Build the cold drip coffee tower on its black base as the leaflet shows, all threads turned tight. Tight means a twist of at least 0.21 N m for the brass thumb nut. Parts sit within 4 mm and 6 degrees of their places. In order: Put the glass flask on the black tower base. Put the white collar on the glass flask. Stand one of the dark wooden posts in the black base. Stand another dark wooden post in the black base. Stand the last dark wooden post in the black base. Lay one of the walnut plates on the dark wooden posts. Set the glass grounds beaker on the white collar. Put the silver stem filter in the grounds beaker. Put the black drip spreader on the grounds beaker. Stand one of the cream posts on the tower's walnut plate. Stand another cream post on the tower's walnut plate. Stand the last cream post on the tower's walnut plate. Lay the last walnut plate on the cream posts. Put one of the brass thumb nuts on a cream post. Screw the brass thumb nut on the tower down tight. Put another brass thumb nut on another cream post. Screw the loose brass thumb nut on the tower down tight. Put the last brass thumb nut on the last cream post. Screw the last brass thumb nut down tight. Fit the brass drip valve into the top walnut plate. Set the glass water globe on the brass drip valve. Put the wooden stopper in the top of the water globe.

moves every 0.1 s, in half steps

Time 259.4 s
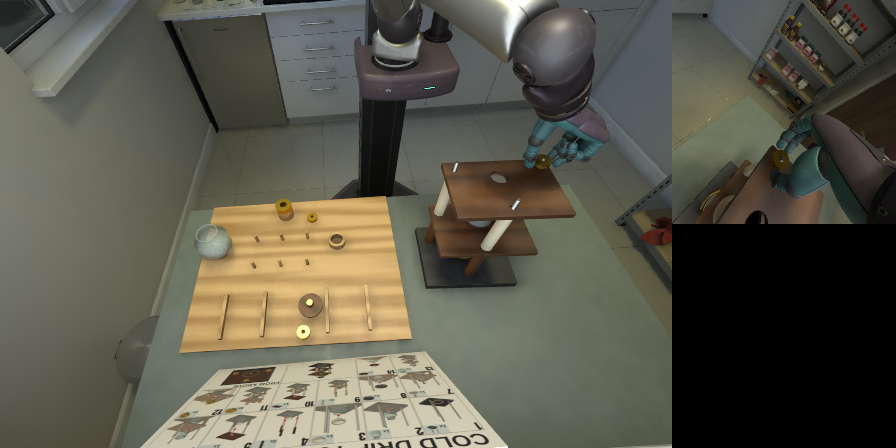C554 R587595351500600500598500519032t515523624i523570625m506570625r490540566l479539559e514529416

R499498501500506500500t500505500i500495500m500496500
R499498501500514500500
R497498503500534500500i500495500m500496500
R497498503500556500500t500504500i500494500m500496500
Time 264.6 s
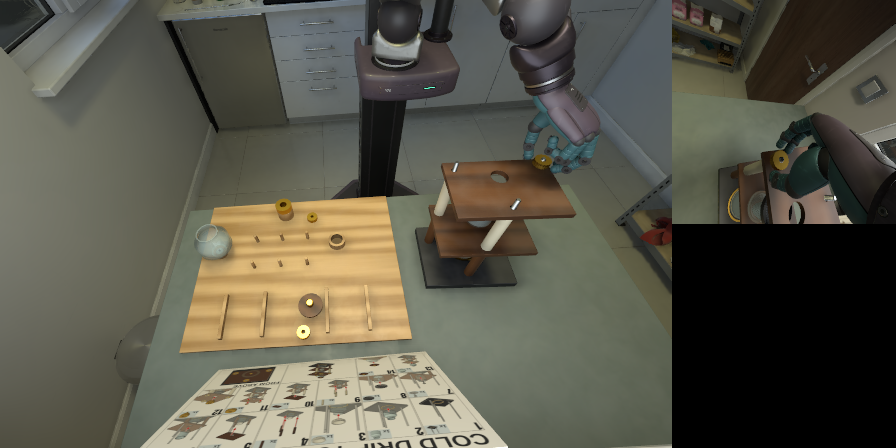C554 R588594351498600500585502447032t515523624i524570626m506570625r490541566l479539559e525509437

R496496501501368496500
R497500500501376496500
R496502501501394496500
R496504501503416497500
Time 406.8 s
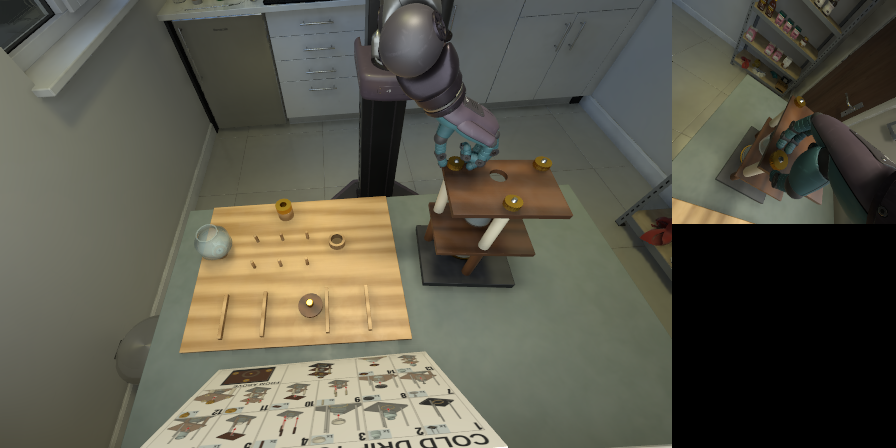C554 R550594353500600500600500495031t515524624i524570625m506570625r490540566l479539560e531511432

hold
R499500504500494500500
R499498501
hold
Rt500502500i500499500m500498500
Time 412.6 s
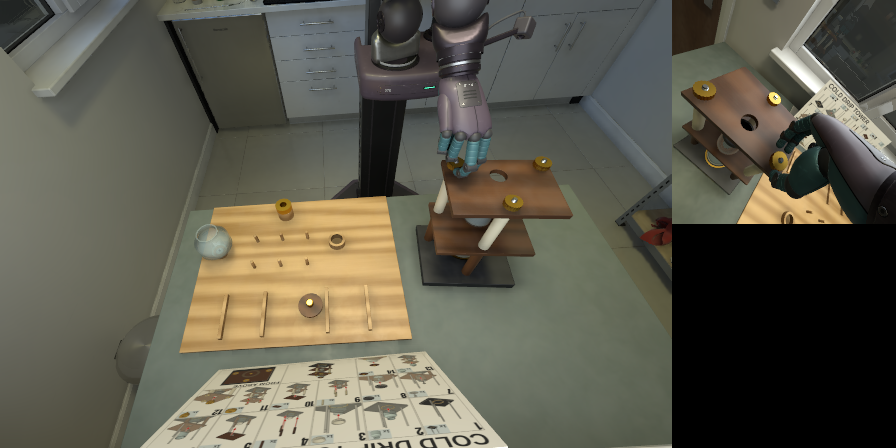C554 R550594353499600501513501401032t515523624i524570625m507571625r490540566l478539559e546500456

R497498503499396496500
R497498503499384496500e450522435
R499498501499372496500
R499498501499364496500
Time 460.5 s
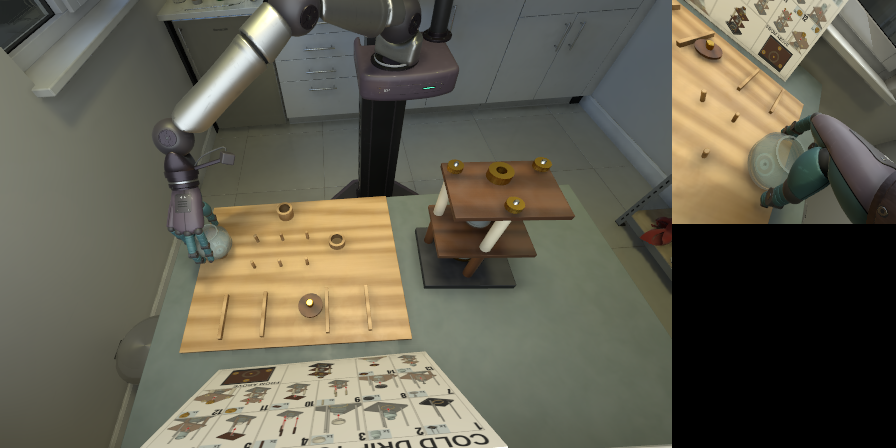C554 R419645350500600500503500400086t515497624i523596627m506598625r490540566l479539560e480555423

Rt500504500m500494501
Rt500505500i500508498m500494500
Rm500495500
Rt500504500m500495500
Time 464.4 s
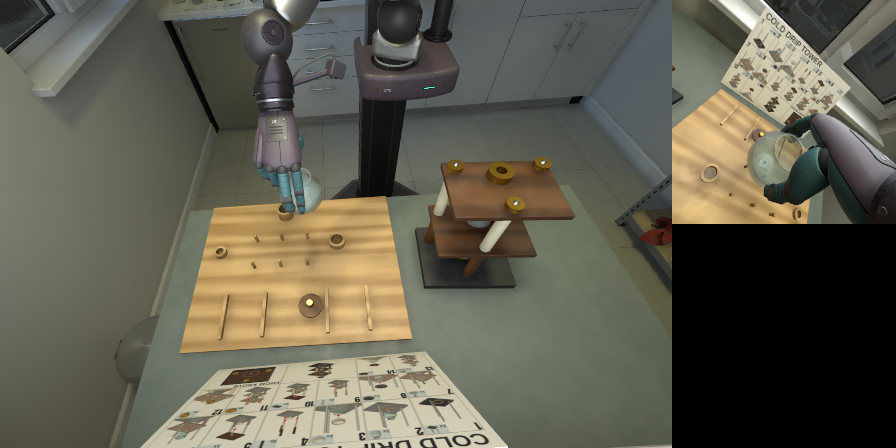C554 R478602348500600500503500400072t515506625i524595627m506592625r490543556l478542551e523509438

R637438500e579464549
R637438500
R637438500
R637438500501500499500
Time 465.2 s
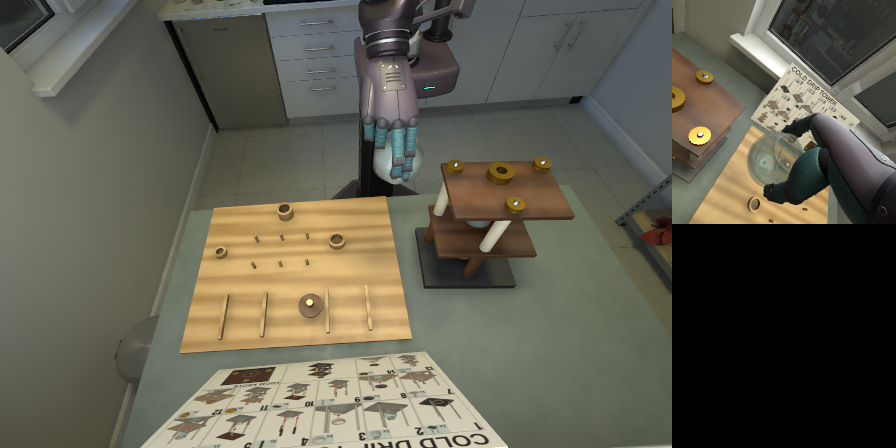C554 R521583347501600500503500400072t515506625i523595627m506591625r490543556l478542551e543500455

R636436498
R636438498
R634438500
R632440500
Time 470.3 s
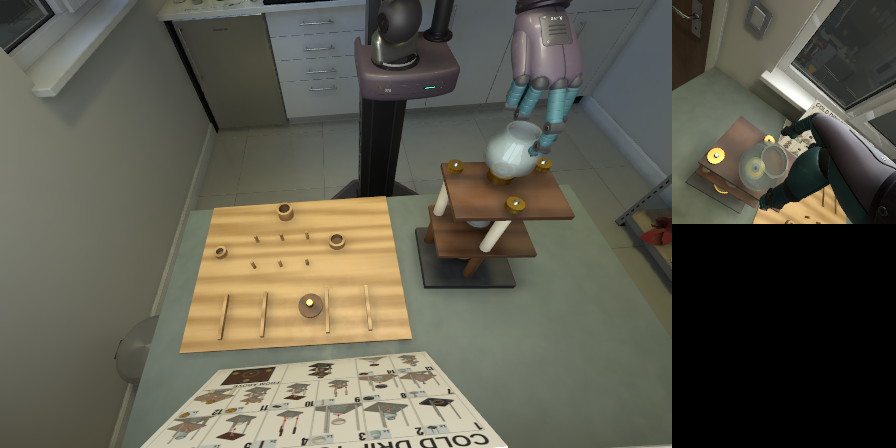C554 R567571346501600500503500400089t515494625i523597627m506600625r490540566l479539559e551500459

R496466501
R486456497t500510500i500495499m500489500
R472462494t500510500i500491500m500488500
R449494485t500511500i500489500m500488500
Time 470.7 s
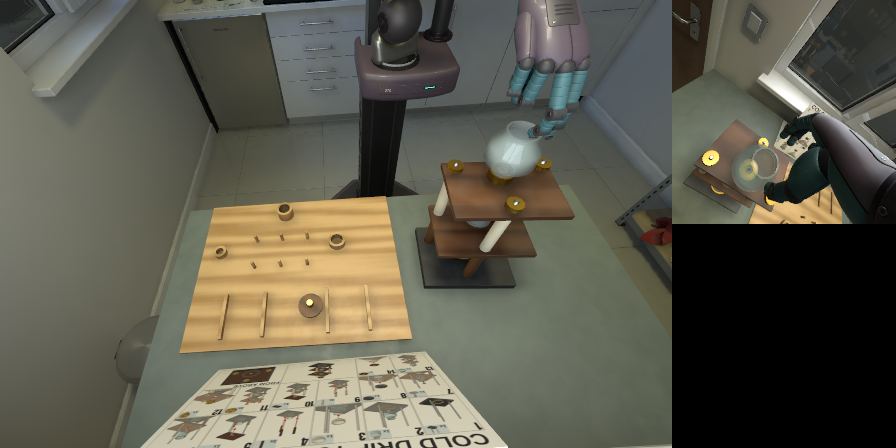C554 R566565345501600500503500400065t515507625i524590626m506586626r490540566l479539559e551500460

R429532477t500509500m500488500
R411566470t500509500i500490500m500488500
R398586465t500509500i500488500m500494500
R393594465t500501500i500496500m500499500
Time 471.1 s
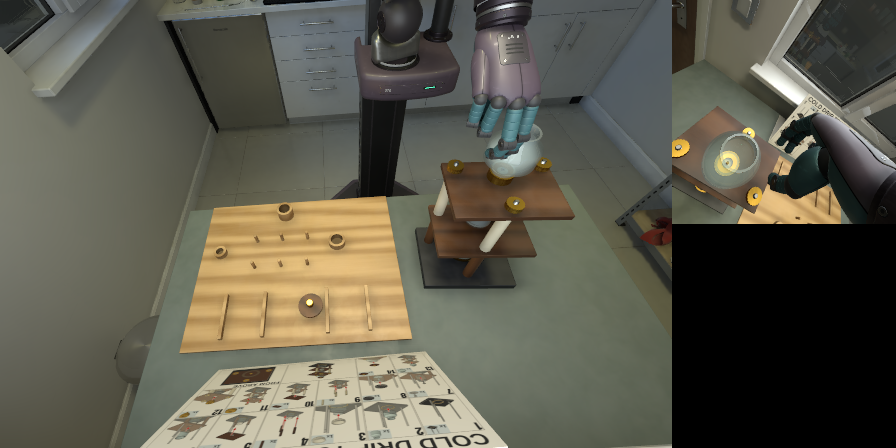C554 R552575340501600500503500400036t515521625i524573626m506571626r490540566l479539559e549501455

R391596464t500506499i500497499m500495499
R391596464t500503500i500496500m500498500
R391596464t500507499i500495500m500497499e470530423
R390596462t500501500i500497500m500501500e462536422
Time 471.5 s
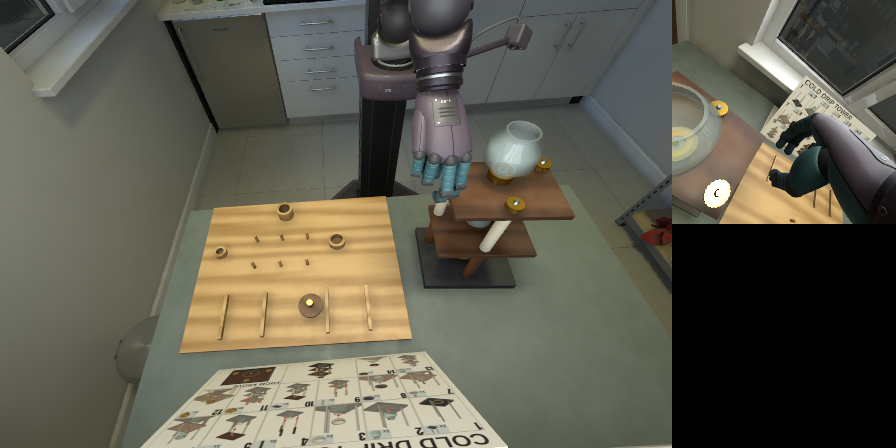C554 R535590334501600500503500400028t515526624i524569626m506568625r490540566l479539559e545504444

R393596462499500501500e454540422
R391596464
R391596464
R391596464
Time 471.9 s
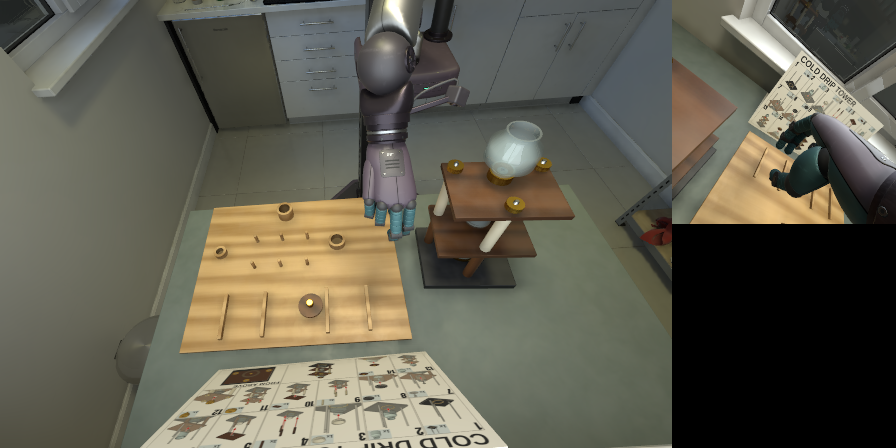C554 R518606327501600500503500400029t515525624i524569625m506569625r490540566l479539559e537511431

R393596462
R393596462
R393596462
R393596465
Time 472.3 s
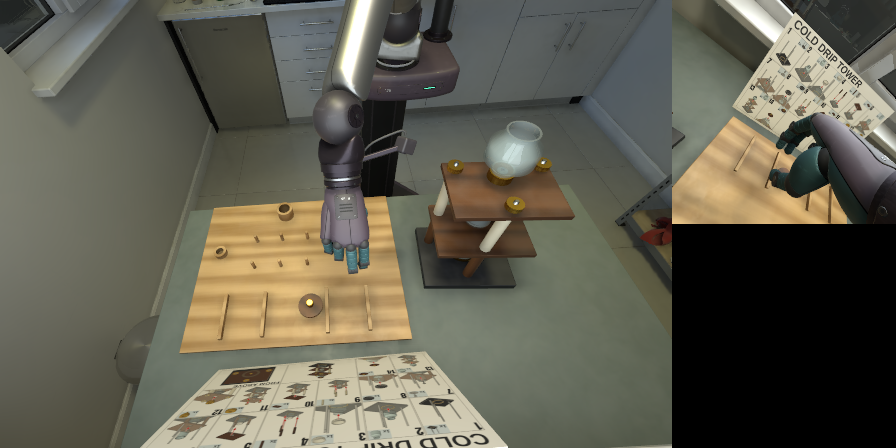C554 R501621321501600500503500400029t515525624i524569625m506569625r490540566l479539559e524521420

R394596464
R397594464499500501500
R400590467
R415580471
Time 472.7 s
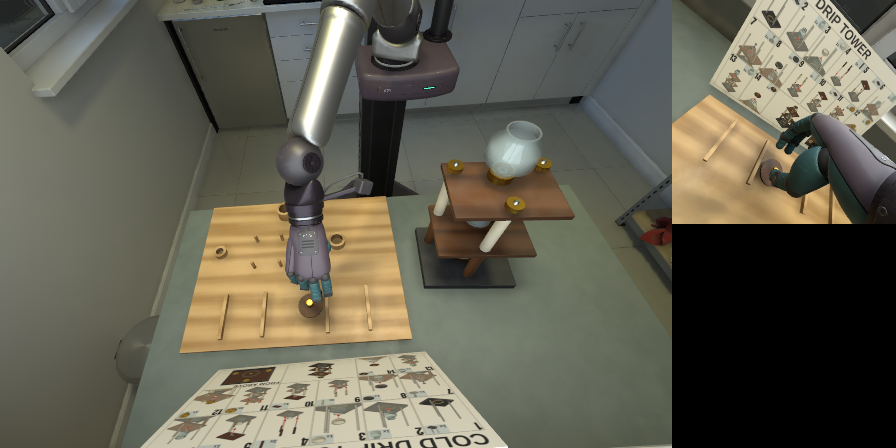C554 R485636315500600500503500400029t515525624i524569625m506569625r490540566l479539559e512535412

R431570478
R458556486
R479544493
R493526499
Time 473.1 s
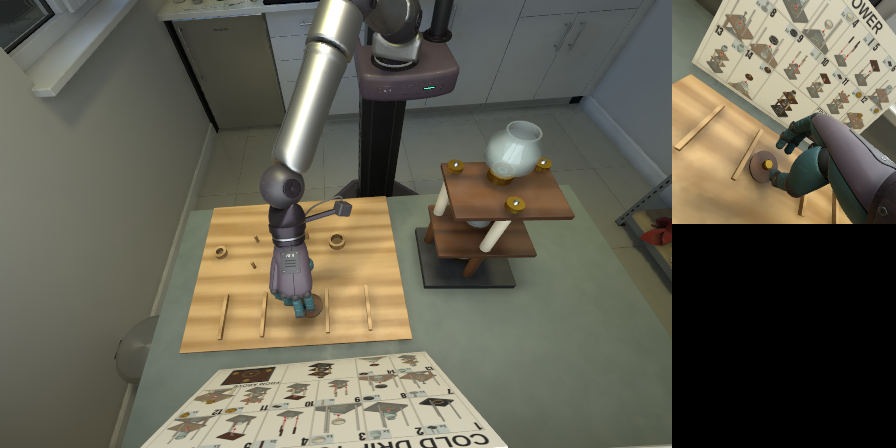C554 R478645312500600500503500400029t515525624i524569625m506569625r490540566l479539559e506546408

R499512501
hold
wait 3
R503498503
R504498501
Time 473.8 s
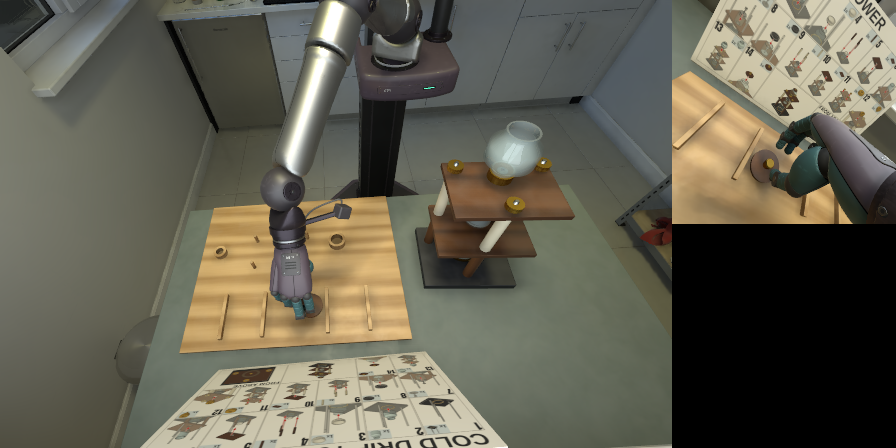C554 R478646312500600500503500400029t515525624i524569625m506569625r490540566l479539559e505547408

hold
hold
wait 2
R500512503
R500526503
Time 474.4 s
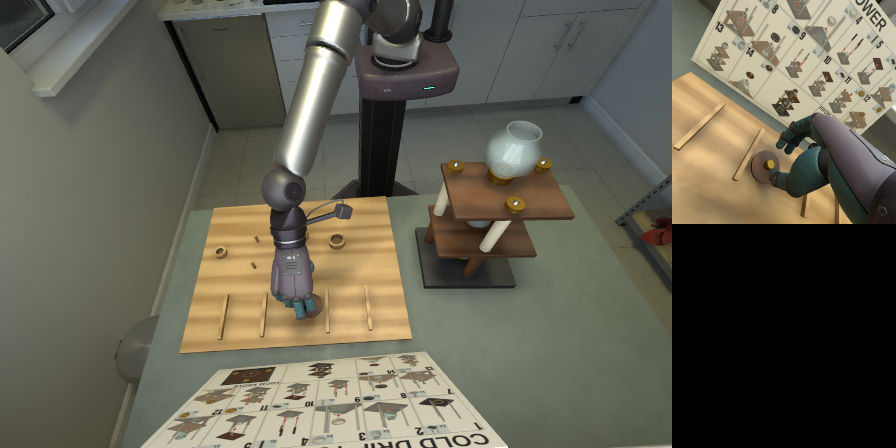C554 R478647312500600500503500400029t515525624i524569625m506569625r490540566l479539559e505547408

R500538503503500500500
R501542501
R501538501
R501528501
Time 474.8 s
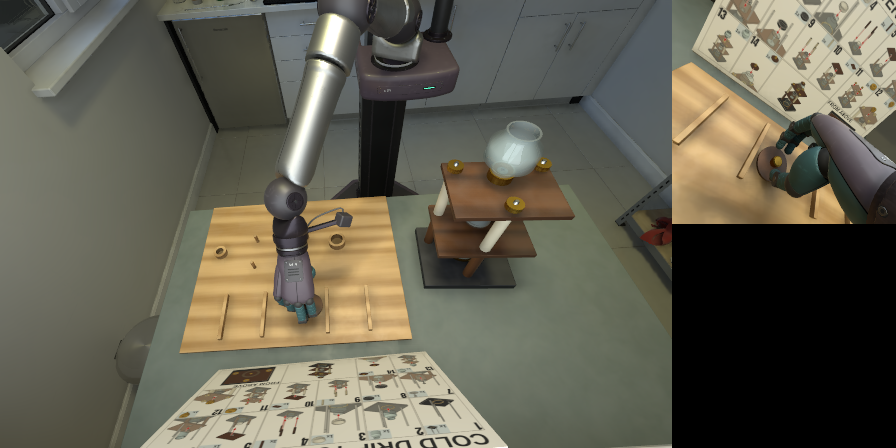C554 R478653312500600501503501400029t515525624i524569625m506569625r490540566l479539559e504552406

R500518503
hold
hold
Ri500501500
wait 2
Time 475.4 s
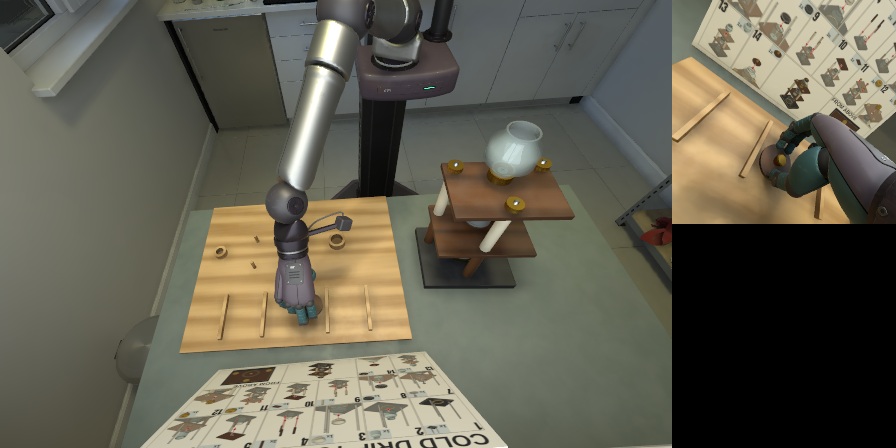C554 R478655312500600501503501400029t515525624i524569625m506569625r490540566l479539559e504553406

Rt500505500i500496500m500495500
hold
Rt500505500i500495500m500495500
Rt500505500i500495500m500495500
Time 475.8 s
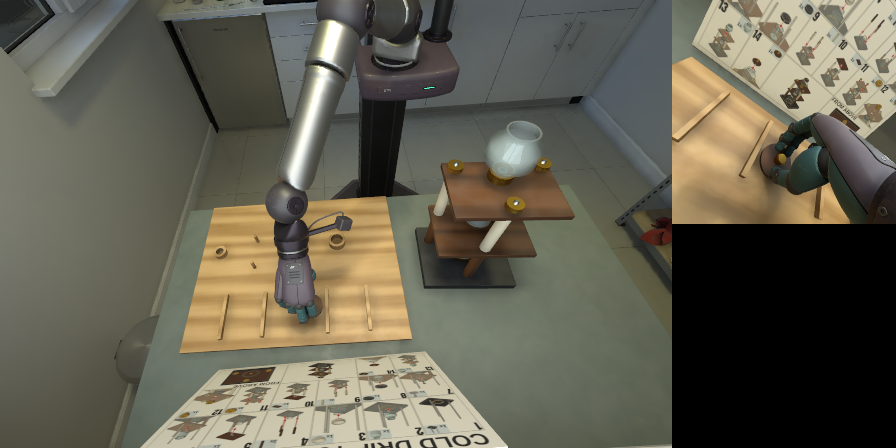C554 R478655312500600501503501400020t515529625i524564625m506564625r490540566l479539559e504553406

Rt500504500i500496500m500495500
Rt500505500i500495500m500495500
Rt499505500i500495500m500495500
Rt499505500i500495500m500495500
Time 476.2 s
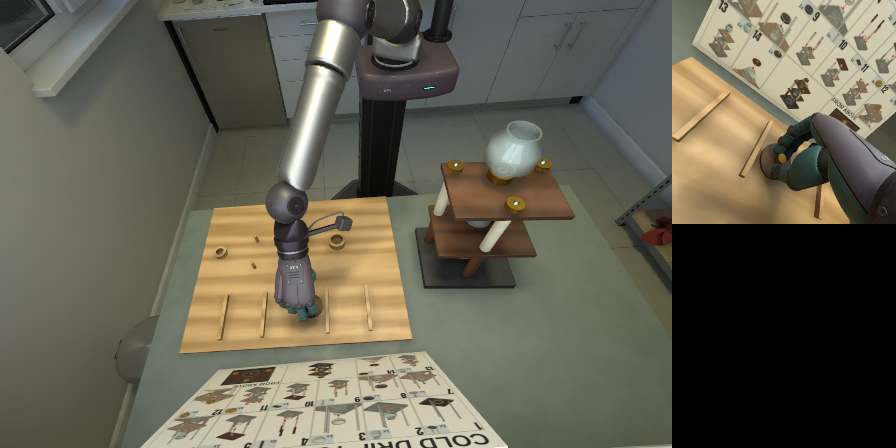C554 R478655312500600501503501400010t515533625i524559626m506558626r490540566l479539559e504553406

Ri500499500m501500500
Rt500506498i499498499m500498498
Rt501512496i499495498m500495497r500500497l500500498
Rt501515494i498493497m499492496
R501492501t501514495r500500497l501500497
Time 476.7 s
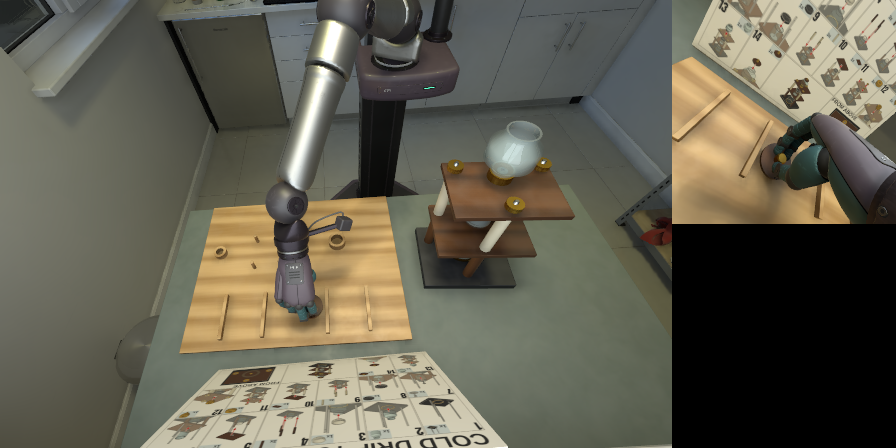C554 R478655312500600501503501400008t516535624i524558625m506558625r490540564l479539558e504553406

R500474503t501514495i499492497r500500497
R500454503i499492498r500500497l501501498
R500434503r500500497l500500498
R501432501
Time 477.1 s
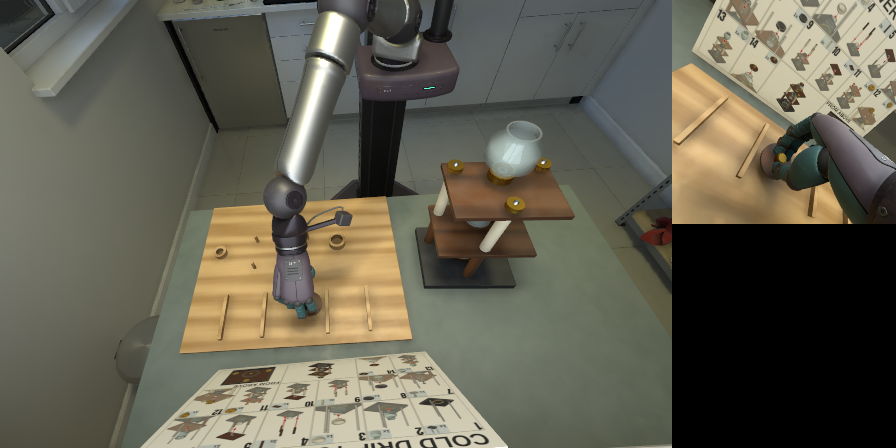C554 R478651312500600501503501400007t515535624i524558625m506557625r490540561l479540555e505550407

R501442501r500501497l500500498
R501460501
R500476503
Rm500494498r499501498l500501498
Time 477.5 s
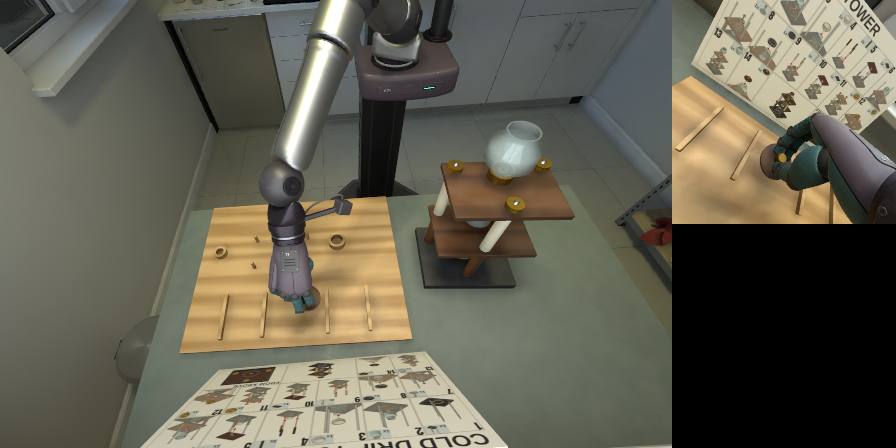C554 R478643312500600501503501400007t515535624i524558626m506557625r491541558l479540553e506545408

hold
hold
Ri498492497r500502499l500501499
R501494501
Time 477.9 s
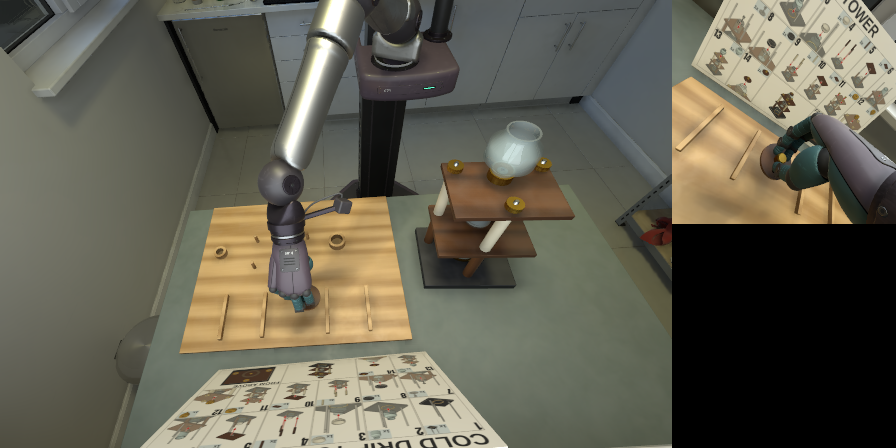C554 R478642312500600501503501400007t515535624i524558626m506557625r490543556l478541551e506545408

R503474503
R506446503e523472506
R520410509
R537386514
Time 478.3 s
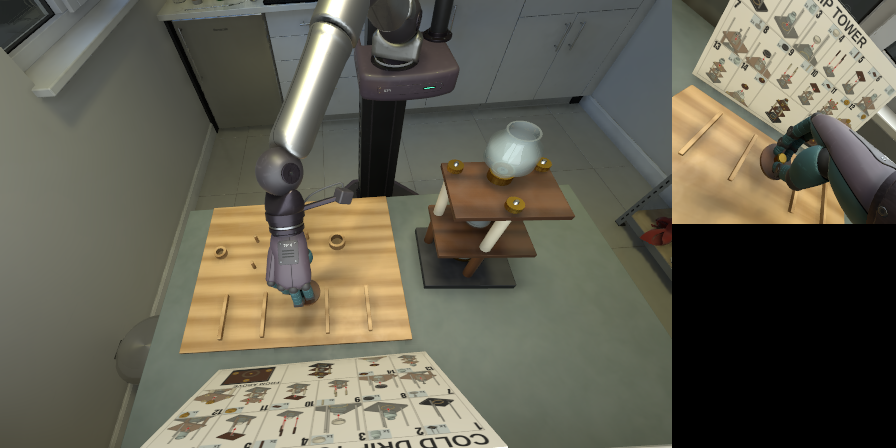C554 R479634313500600501503501400007t515535624i524558625m506557625r490543555l478542551e509541409

R563378525
R583384533
R601394540
R607400543499500499500
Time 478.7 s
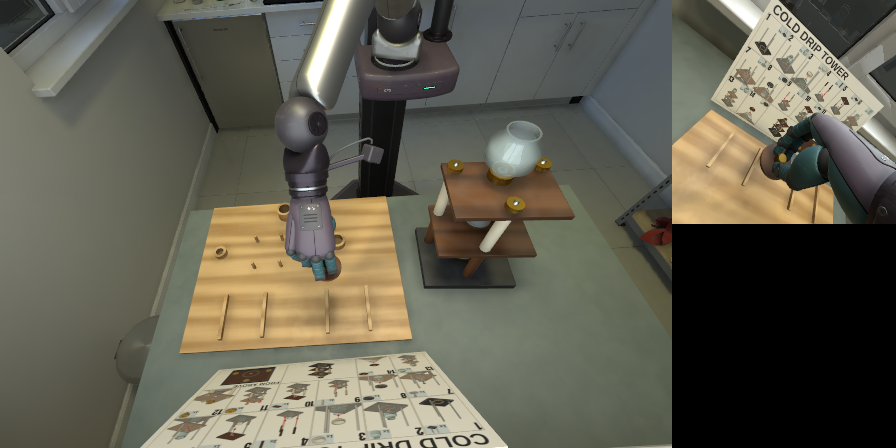C554 R492616317500600501503501400007t515535624i524558625m506557625r490543555l478542551e518527417

R611404545
R611404545
R611404545
R613404543501500499500
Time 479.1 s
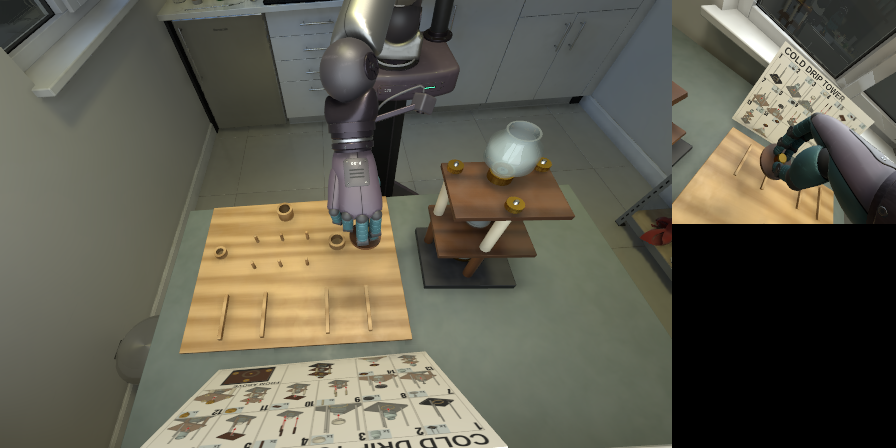C554 R510601324501600500503500400007t515535624i524558625m506557625r490543555l478542551e530514427

R613406543
R613406543500500497500
R611406545
R611404545
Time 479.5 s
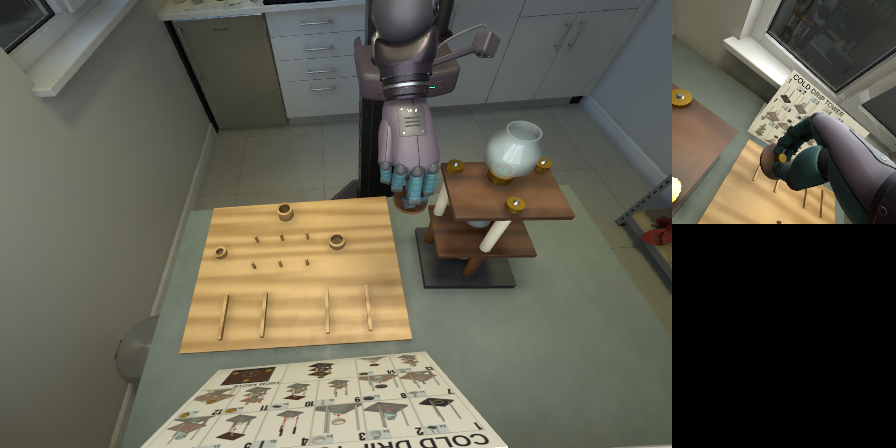C554 R526588330501600499503499400007t515535624i524558625m506557625r490543555l478542551e540506439

R611404545
R610404543
R610406543500500497500
R610406543
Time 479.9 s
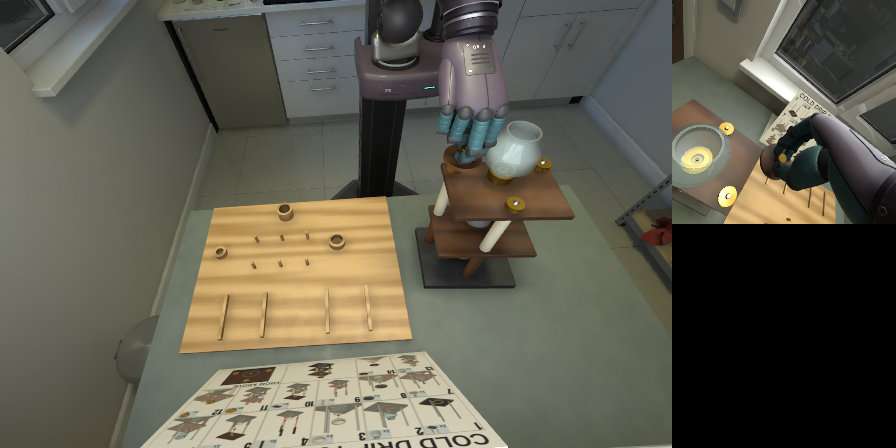C554 R546571337502600499503499400007t515535624i524558625m506557625r490543555l478542551e546502450

R609406545
R604410543
R594428539499500499500
R580456533
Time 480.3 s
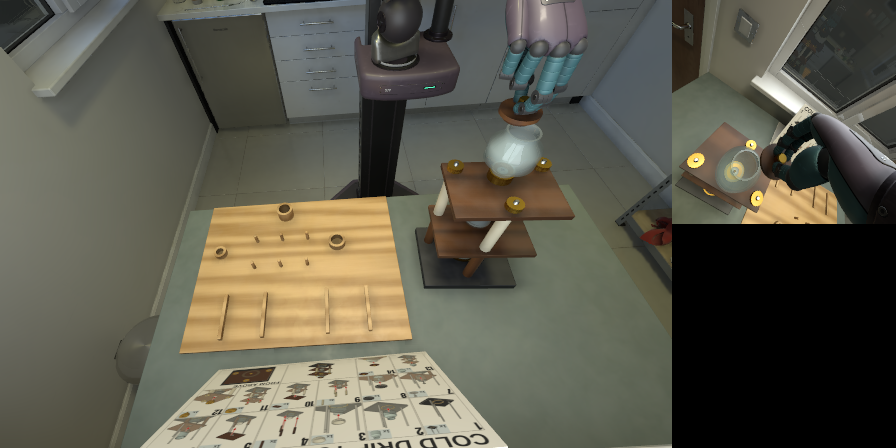C554 R562558343503600499503499400007t515535624i524558625m506557625r490543555l478542551e548500459

R558500525
R537540517
R518556510
R506552506
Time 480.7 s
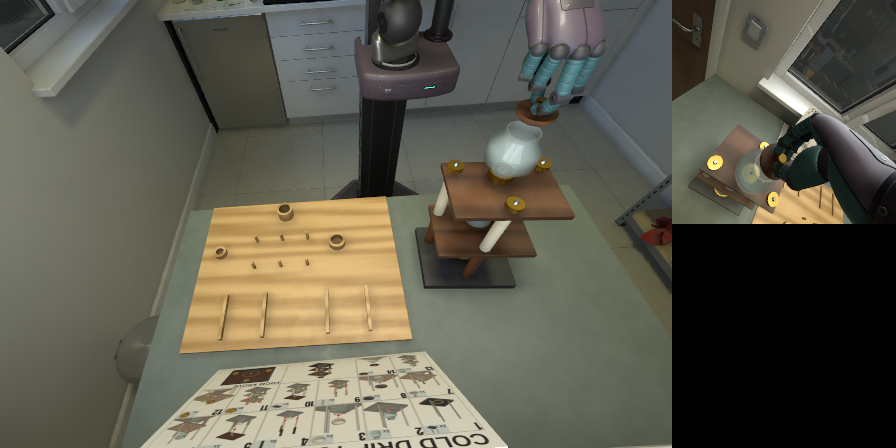C554 R569563346503600499503499400007t515535624i524558625m506557625r490543555l478542551e549499461

R500532503
hold
hold
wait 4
R494498503
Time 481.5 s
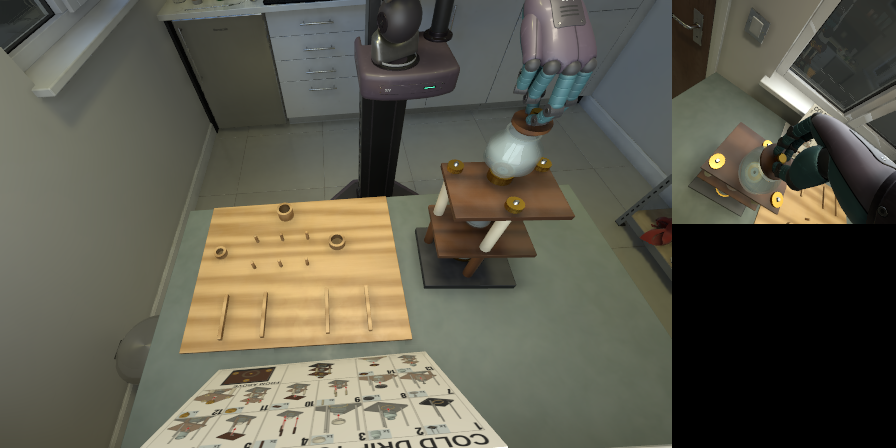C554 R569566346503600499503499400007t515535624i524558625m506557625r490543555l478542551e550499460

hold
hold
hold
hold
R497502503
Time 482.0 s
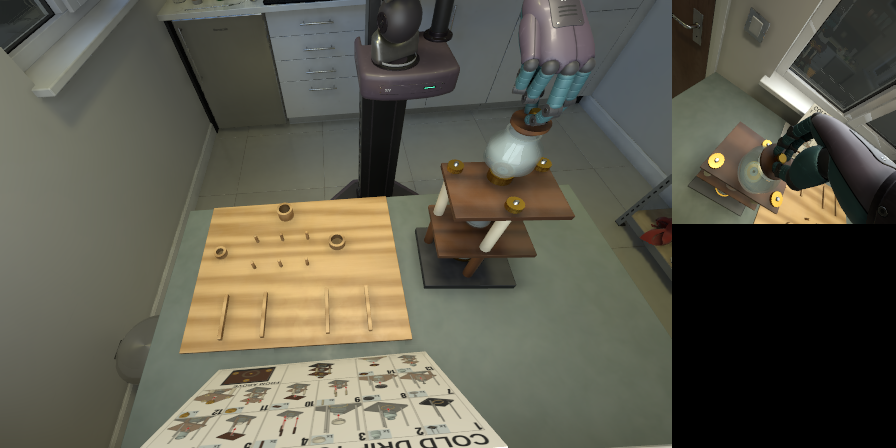C554 R568566346503600499503499400007t515535624i524558625m506557625r490543555l478542551e549499460

R496504504503500500500
R496506504
R497506503
R497508503500500500500i498491497
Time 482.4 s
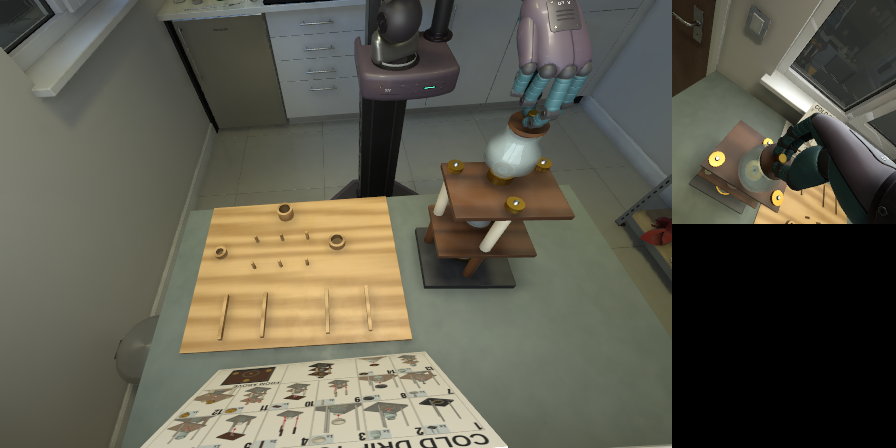C554 R568567346503600500503500400007t515535624i524558625m506557625r490543555l478542551e550499460

R497510503
R497514503
R497516503
R497518503
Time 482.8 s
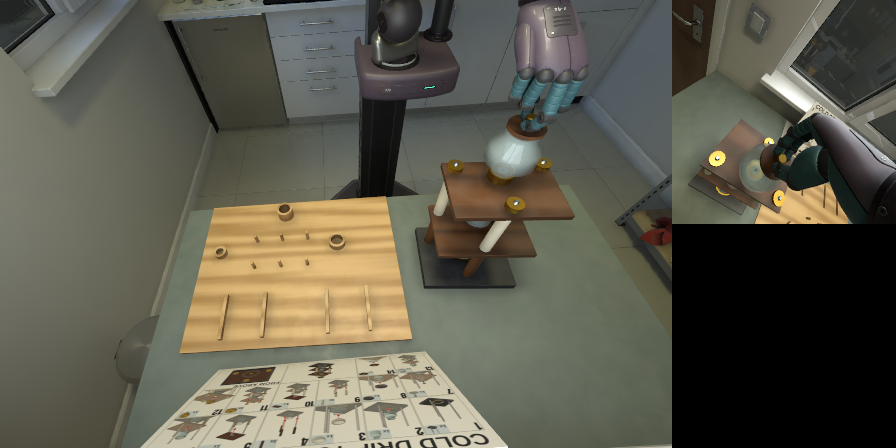C554 R568569346503600499503499400007t515535624i524558626m506557625r490543555l478542551e550499460

R497520503
hold
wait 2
R497506503
R499500501
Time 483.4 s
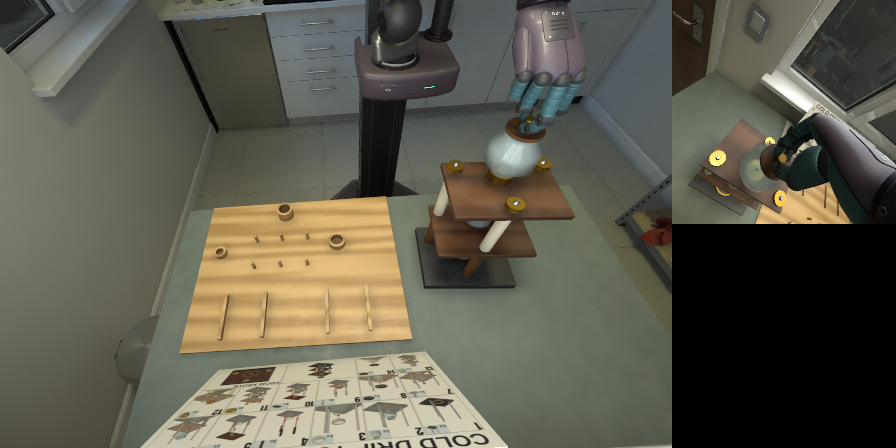C554 R568570346503600499503499400007t515535624i524558626m506557625r490543555l478542551e550499459

R499494501
R499492501
hold
R497496503
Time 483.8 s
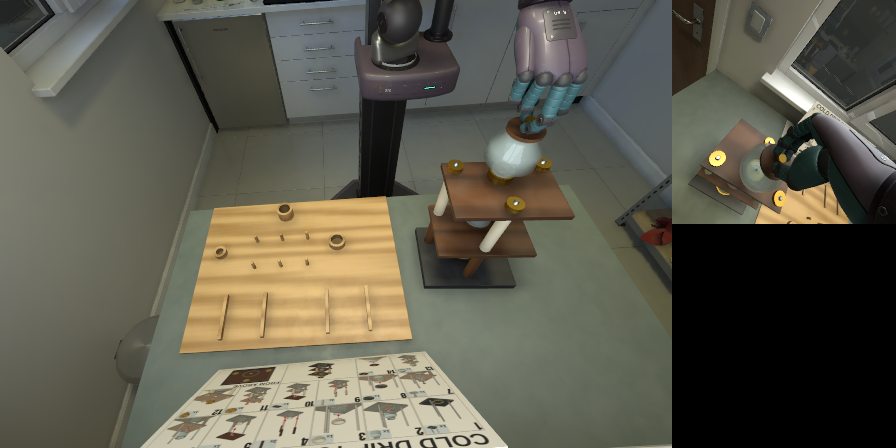C554 R568569346503600500503500400007t515535624i524558626m506557625r490543555l478542551e550500459

R497500503
R497504503
hold
hold
